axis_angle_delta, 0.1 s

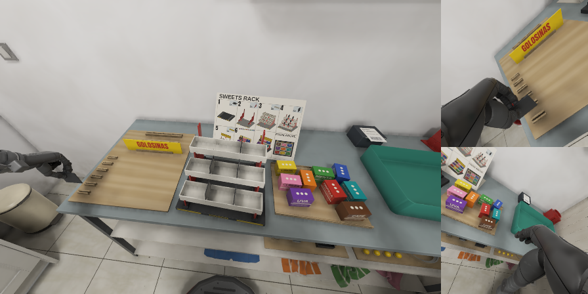R 166 -477 292, 0 0 -100, 95 -30 0, 96, tips 15 -12 123, 21 106 124, 4 106 125, -13 107 122, -28 104 102. L 396 621 128, 0 0 -100, -100 10 0, 0, tips 17 -43 123, 21 -57 124, 4 -55 122, -10 -40 66, -22 -39 60. Base. Camera 84 9 611, 73 7 -68, 9 -100 0

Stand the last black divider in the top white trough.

right position: 0.0 0.0 0.0; rotation: 0.99 0.00 -0.11 0.1; thumb: 0.0 0.0 0.0; index: 0.0 0.0 0.0; middle: 0.0 0.0 0.0; ring: 0.0 0.0 0.0; little: 0.0 0.0 0.0
left position: 0.7 -2.5 1.3; rotation: 0.11 -0.11 -0.99 4.6; thumb: 0.2 -1.3 -0.5; index: 0.0 0.7 -0.3; middle: 0.0 0.5 -0.2; ring: 0.0 0.0 0.0; little: 0.0 0.0 0.0
base: 0.0 0.0 0.0
